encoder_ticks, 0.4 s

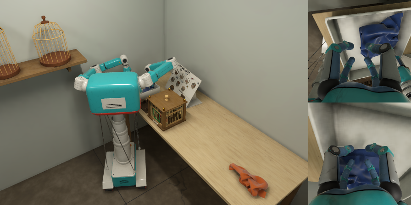R joints 85 73 -97 115 89 -65 -24, 411 -308 54, 1 0 -100, 13 99 0, 40, tips 0 -26 123, 27 0 124, 0 27 123, -27 0 123. L joints 86 6 -57 70 -108 93 54, 464 -102 151, 10 -15 -98, 92 -36 14, 38, tips 0 26 123, 26 0 123, 0 -26 123, -26 0 123. Torso joints 411. Base. Camera -1658 -256 1353, 81 -4 -59, -6 -100 -2
3015,2879,941,3362,3064,1309,1776,40,0,-26,123,27,0,124,0,27,123,-27,0,123,3025,2117,1403,2843,816,3107,2666,38,0,26,123,26,0,123,0,-26,123,-26,0,123,411,0,0,2048

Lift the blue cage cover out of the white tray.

3001,2874,938,3350,3054,1320,1764,40,0,-27,123,27,0,124,0,27,123,-27,0,123,3025,2117,1404,2843,816,3107,2666,38,0,26,123,27,0,123,0,-26,123,-26,0,123,411,0,0,2048
